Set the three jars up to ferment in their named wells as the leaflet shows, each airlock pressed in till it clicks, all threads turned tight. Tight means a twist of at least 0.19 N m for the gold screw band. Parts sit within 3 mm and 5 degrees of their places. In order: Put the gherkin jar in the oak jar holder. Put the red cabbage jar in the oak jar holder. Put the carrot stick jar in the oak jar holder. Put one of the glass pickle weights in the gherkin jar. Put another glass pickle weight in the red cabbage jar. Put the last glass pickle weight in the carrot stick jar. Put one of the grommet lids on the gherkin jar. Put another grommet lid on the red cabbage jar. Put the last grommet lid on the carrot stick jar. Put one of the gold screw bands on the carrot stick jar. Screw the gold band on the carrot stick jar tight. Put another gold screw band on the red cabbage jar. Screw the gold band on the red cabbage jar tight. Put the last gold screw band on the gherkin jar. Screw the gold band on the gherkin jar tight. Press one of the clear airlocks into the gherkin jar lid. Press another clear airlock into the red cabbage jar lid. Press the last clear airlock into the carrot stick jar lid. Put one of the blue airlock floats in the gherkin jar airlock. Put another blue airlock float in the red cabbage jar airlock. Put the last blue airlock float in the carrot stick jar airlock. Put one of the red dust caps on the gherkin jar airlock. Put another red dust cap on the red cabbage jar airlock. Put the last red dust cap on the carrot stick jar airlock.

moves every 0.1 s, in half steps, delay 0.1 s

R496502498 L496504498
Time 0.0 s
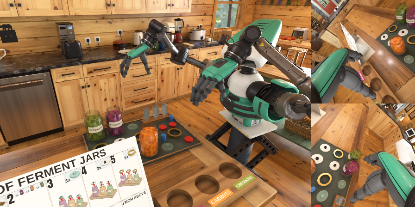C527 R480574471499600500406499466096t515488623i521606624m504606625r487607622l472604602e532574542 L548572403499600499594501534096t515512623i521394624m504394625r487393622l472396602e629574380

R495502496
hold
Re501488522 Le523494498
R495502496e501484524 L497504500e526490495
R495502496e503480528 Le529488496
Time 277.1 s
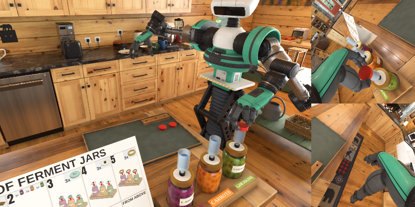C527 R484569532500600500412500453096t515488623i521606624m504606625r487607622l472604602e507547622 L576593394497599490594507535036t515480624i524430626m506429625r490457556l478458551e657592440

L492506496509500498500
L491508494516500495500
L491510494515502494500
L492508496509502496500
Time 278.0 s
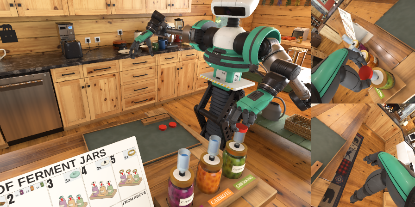C527 R484569532500600500412500453096t515488623i521606624m504606625r487607622l472604602e507547622 L576594394500600499594500534037t515482625i524429626m506429625r490457556l478458551e655590437

Lt500497500i500502500m500502500
L493502498t500501500i500499500m501500500
Lt500501500i500498500m501499500
Lt500501500i500498500m500498500
Lt500502500i500497500m500497500
L493498498t500505500i500493500m500494500r500501501l500501501
L493484498t500507500i500491500m500491500r500501502
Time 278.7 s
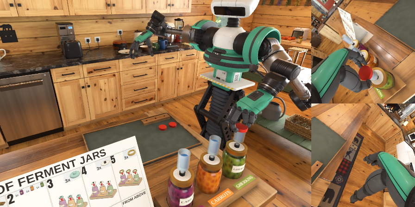C527 R484569532500600500412500453096t515488623i521606624m504606625r487607622l472604602e507547622 L576595394500600500594500534043t515484625i524426626m506426625r490457556l478458551e655590437

L490468500500504500500t500504500r500502506l501502505
L478462521500516500500r500501504l501501504
L464468546503526500500i499499500
L452492570503532500500r500500502l501501503
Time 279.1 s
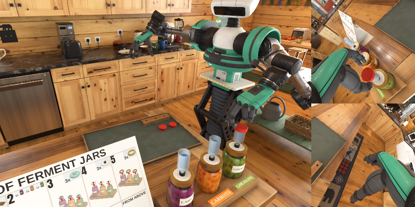C527 R484569532500600500412500453096t515488623i521606624m504606625r487607622l472604602e507547622 L574588397500600499596500528056t515489625i524418626m506418626r490459561l479460555e654586434

L446516585501536502500
L443534589501536502500r500500502
L443540589501534502500r500500502l500500502
L444546586501532502500r500500502
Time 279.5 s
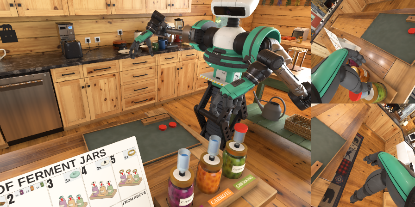C527 R484569532500600500412500453096t515488623i521606624m504606625r487607622l472604602e507547622 L566591412500600500600500507056t515489625i523418626m506418626r490459563l479461558e652588435

L446550585503532500500r500500502
L447552583503530500500r500500502e494534522
L447554583501528502500e493534525
L450556584501526502500e495532524
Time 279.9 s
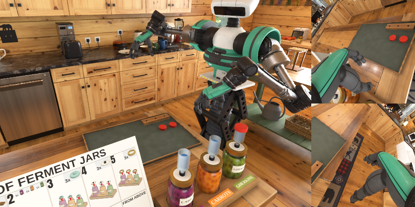C527 R484569532500600500412500453096t515488623i521606624m504606625r487607622l472604602e507547622 L554601432500600500598500482056t515489625i523418626m506418626r490459566l479461559e645595437

L450558581501524502500
L450560581501522502500
L452560580501520502500
L454560579501518502500
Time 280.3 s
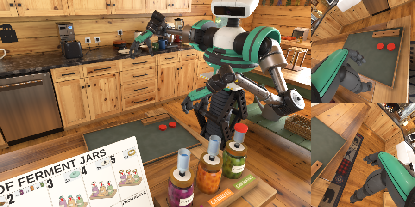C527 R484569532500600500412500453096t515488623i521606624m504606625r487607622l472604602e507547622 L545613450500600499594499465056t515489625i523418626m506418626r490459566l479461559e638601441

L452562577503518500500
L452564577501516502500
L454566576500514500500
L456568575500512500500
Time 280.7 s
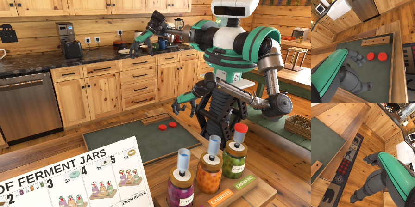C527 R484569532500600500412500453096t515488623i521606624m504606625r487607622l472604602e507547622 L537624464500600500589500455056t515489625i523418626m506418626r490459566l479461559e632605445

L456568572501512502500
L462564563501508502500
L469558550501506502500
L480550527
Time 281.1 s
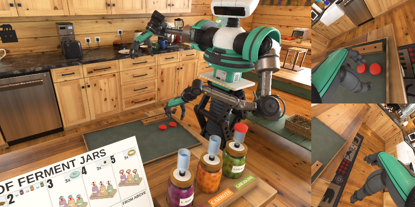C527 R484569532500600500412500453096t515488623i521606624m504606625r487607622l472604602e507547622 L528639481501600500585500447056t515489625i523418626m506418626r490459566l479461559e623611454

L490542510498502501500
L496526501
hold
hold
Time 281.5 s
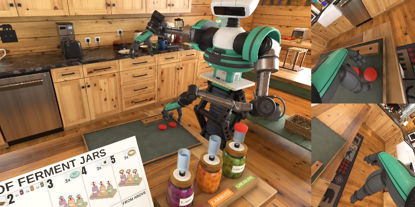C527 R484569532500600500412500453096t515488623i521606624m504606625r487607622l472604602e507547622 L526645483500600500584500446056t515489625i523418626m506418626r490459566l479461559e623612455

hold
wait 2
L499506496
hold
hold
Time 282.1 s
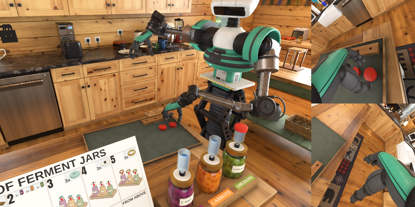C527 R484569532500600500412500453096t515488623i521606624m504606625r487607622l472604602e507547622 L526645483500600500584500446056t515489625i523418626m506418626r490459566l479461559e624612455

hold
L497520500t500495500i500504500m500505500
L497534500e528510511
L499538498t500495500i500505500m500505500
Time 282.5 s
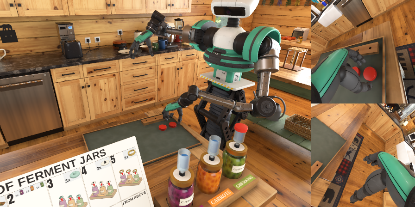C527 R484569532500600500412500453096t515488623i521606624m504606625r487607622l472604602e507547622 L526646483500600500584500446054t515488625i523419626m506419626r490459566l479461559e624613455

L499530498t500496500i500505500m500505500
Lt500496500i500506500m500505500
L496510498t500496500i500506500m500505500
Lt500496500i500506500m500505500
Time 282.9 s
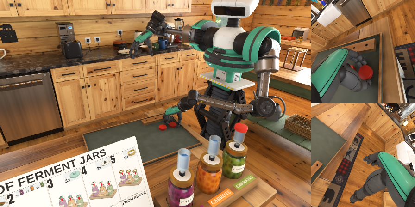C527 R484569532500600500412500453096t515488623i521606624m504606625r487607622l472604602e507547622 L527651483500600500584500446041t515482625i523426626m506426626r490459566l479461559e625614457

Lt500499500i500506500m500506500
Lt500496499i500502499m500502499
L498508497t501489498i500504498m500503498r500500498l500499499
Lt501481496i499506498m500505497r500500497l500500497
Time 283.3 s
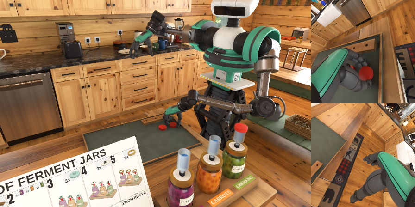C527 R484569532500600500412500453096t515488623i521606624m504606625r487607622l472604602e507547622 L526651483500600500584500446038t515483625i524431625m506430625r490459566l479461559e624614457

L498504497t502480496i499508498m500507498l501500497
L496488495500498500500r500500497l501499497
L496468491500492500500i499509498m500508498r500500497l501499498
L494448475500484500500l500500498
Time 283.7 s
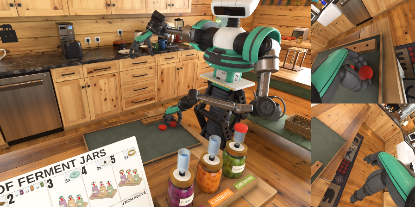C527 R484569532500600500412500453096t515488623i521606624m504606625r487607622l472604602e507547622 L527649483500600500585500447035t515480624i524430625m507430625r490459562l479460556e625614457

L494436455502476499500r499500497l500500498
L494430430502470499500
L494430415500466500500r500499497l500499498
L493436406499464498500
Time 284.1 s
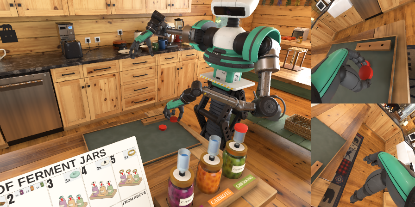C527 R484569532500600500412500453096t515488623i521606624m504606625r487607622l472604602e507547622 L526633470500600500594500466035t515480624i524431625m507430625r490459559l479460553e625611452

L492440402499464498500
L491444400500464500500r500499498l500499499
L493446399500464500500
L493448396499464498500
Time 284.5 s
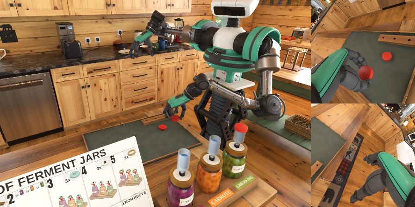C527 R484569532500600500412500453096t515488623i521606624m504606625r487607622l472604602e507547622 L526622453499600500599501488035t515480624i524431625m507430625r490458557l478459552e624607448

L492448394499464498500
L490452395500464500500
L492454394500464500500
L491454393499464498500
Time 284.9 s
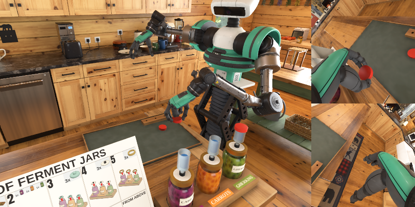C527 R484569532500600500412500453096t515488623i521606624m504606625r487607622l472604602e507547622 L525611432500600501599500514035t515480624i524431625m507430625r490458556l478458551e621602443

L492454392499464498500
L491458393500466500500
L492460392500464500500
L491460390498464501500
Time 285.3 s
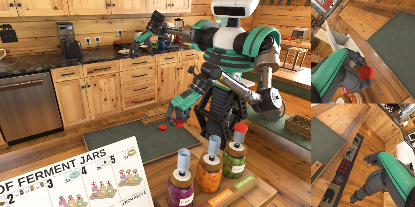C527 R484569532500600500412500453096t515488623i521606624m504606625r487607622l472604602e507547622 L525601410500600501592499539035t515480624i524431625m507430625r490458556l478458551e615595438

L490460388497464500500
L490462388497464500500
L489462387498464501500
L489466387498464501500
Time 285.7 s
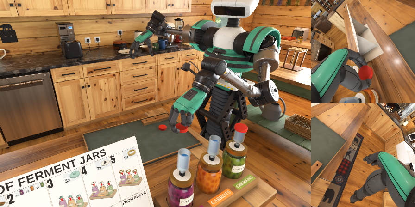C527 R484569532500600500412500453096t515488623i521606624m504606625r487607622l472604602e507547622 L524591385500600501577499564035t515480624i524431625m507430625r490458556l478458551e605583434

L486468386498464501500
L486476393498468501500
L485484405498472501500
L486500431498480501500
